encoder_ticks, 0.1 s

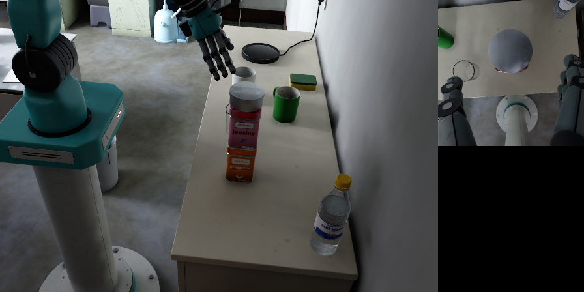R joints 2 1 124 -1 23 90, 456 -10 349, 54 -1 -84, -2 -100 -1, 106, tips 0 -65 121, 19 63 123, 0 63 123, -19 63 123. Camera 508 -861 784, -5 77 -63, 99 10 4
2068,2063,3454,2041,2306,3071,106,0,-65,121,19,63,123,0,63,123,-19,63,123

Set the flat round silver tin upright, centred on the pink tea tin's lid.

2070,2015,3453,2039,2356,3070,106,0,-64,121,19,62,123,0,62,123,-19,62,123
